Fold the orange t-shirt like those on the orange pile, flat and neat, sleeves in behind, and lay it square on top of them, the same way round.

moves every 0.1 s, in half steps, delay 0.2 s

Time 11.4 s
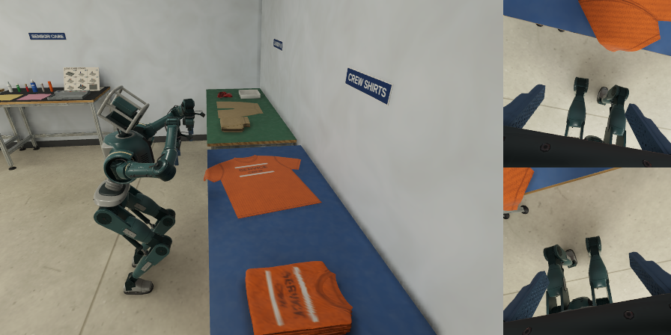C528 R399682615500600500513500401110e401661548 L404678689500600501513501401110e372657748

hold
R515494481500502497500e488492481 L508490500500502497500
R537482453500506494500e468480455 L520476499501504496500e498476490
R552474433500508492500e456476442 L528468496500506494500e494462486
R554472428501508490500e453476445 L531466495500506494500e492460485
R554472430498508490500e453478450 L531466498500506492500e492462485
R554472430498508490500e457480458 L531466498500506492500e492462485
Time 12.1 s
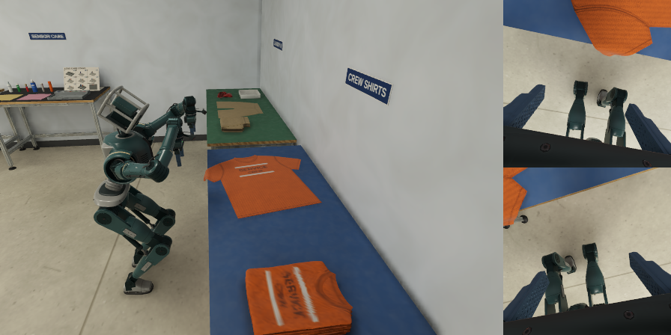C528 R407678604505600500509499400110e395658540 L409673688503600500510500401110e372653746

R556472429498508490500e460486464 L531464498501506493500e492462482
R556472429499508489500e463488469 L532464497501506493500e493462481
R554474428499510489500e469490475 L532466497500508492500e492466479
R553472429498510490500e473492482 L531466498500508492500e492466479
R554472430498508490500e478490486 L531466498501506493500e492466476
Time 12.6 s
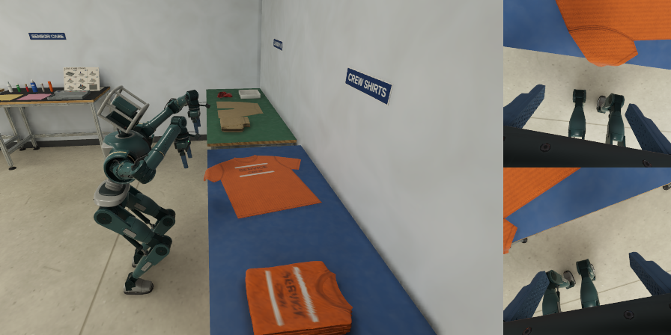C528 R421670585514599499501499400110e384654529 L417663687510600500504500400110e370642741

R554472430498508490500e475482489 L531464495500506494500e493466475
R556472429499508489500e471474490 L531464495498506493500e491468474
R554472430499508489500e473474494 L531466498500506492500e496474475
R553472429499508489500e487482499 L531466498500506492500
R556472429498508490500e499490504 L531466498501506493500
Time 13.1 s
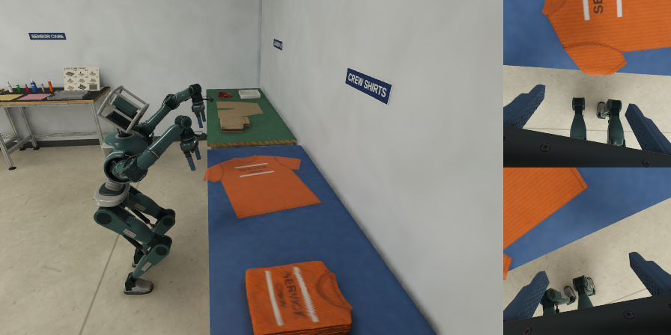C528 R434664568521598497494498400110e377650526 L425655686515599499499499400110e368633735

R556472429498508490500e506494508 L531466498501506493500
R556472432498510490500e508490512 L532466497501506493500
R554472433499510489500 L531466495500506492500
R554472430499508489500 L530464497500506492500
R554474430498508490500 L530464497501506493500
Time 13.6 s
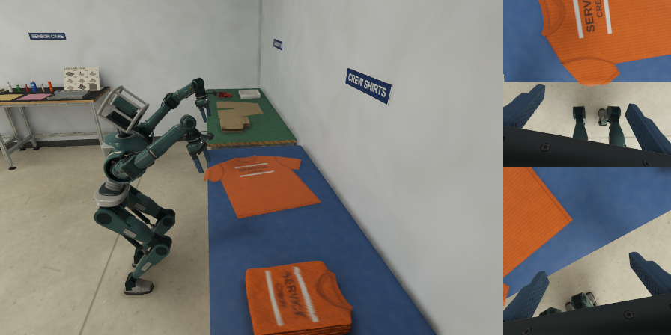C528 R450655547529595495485499401110e376646527 L434645686522598498492499400110e370630727

R556472432498508490500 L530466497501506493500
R543480449500506492500 L523476499500504494500
R520490478 L511488499500502497500
hold
hold
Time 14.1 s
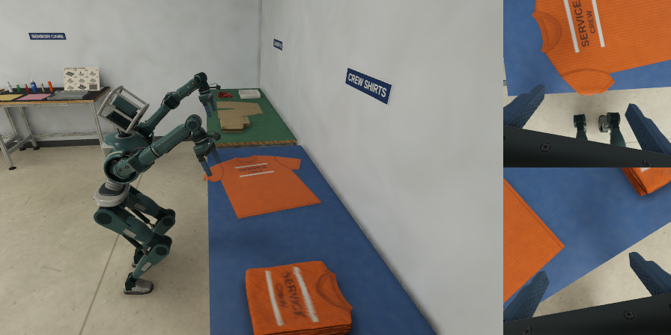C528 R462649531536593493479501402110e381642534 L441637685527596496487500401110e372627718

hold
hold
hold
R501500501
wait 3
B505500500
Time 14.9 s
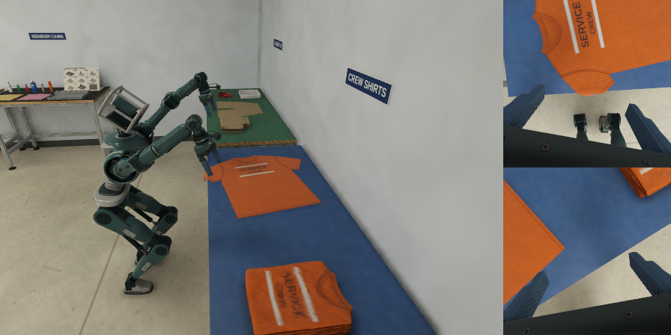C528 R462649531537593492479500402110e381642534 L441637685527596497487500401110e372627717

B517500500
B533500500
B546500500
B554500499
B555500499
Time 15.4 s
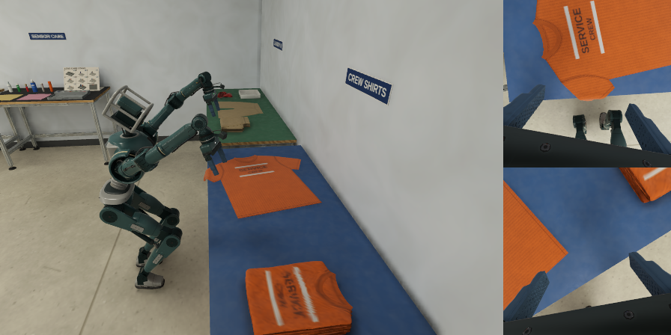C528 R471649532537593492479500402110e388642535 L450636686527596497487500401110e379627718

B550500500
B539500500
B523500500
hold
hold
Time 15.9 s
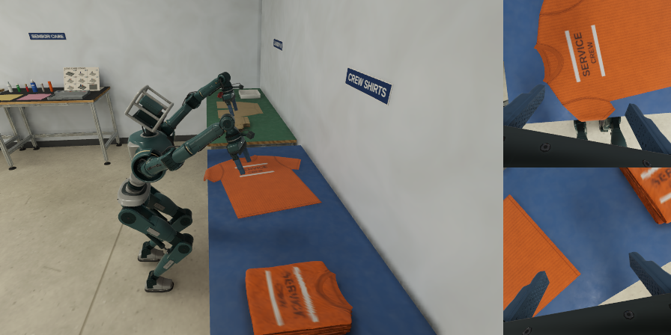C528 R497649535536593492479500402110e414642539 L476637689527596496487500401110e406627722

hold
hold
hold
hold
hold
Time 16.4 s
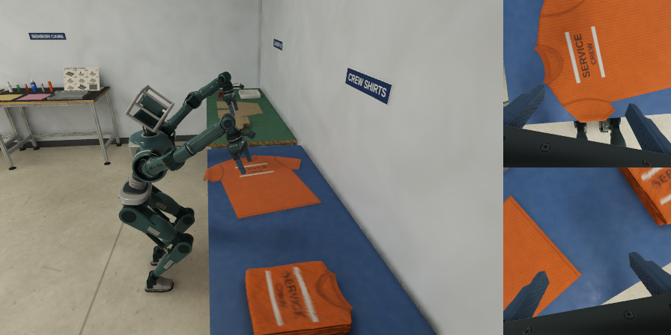C528 R497649535537593492479500402110e416642539 L476637689527596496487500401110e407627722

R500494500e500494500 L500494500e500494500
R500480500e500480500 L500480500e500480500
R500464500e500464500 L500464500e500464500
R500452500e502454504 L500452500e500454494
R500446500e503450508 L500446500e501454490
R500450500e502452507 L500450500e501456493
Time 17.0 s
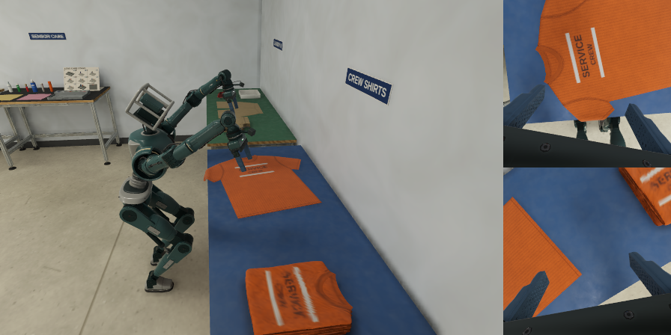C528 R497645535537593492479500402110e416638539 L476632689527596496487500401110e407623722

R500458500e500458500 L500458500e500458500
R500460500e500460497 L500460500e499458501
R500458500e500458500 L500458500e500458500
R500458500e500458500 L500458500e500458500
R500462500e498460496 L500464500e500460506
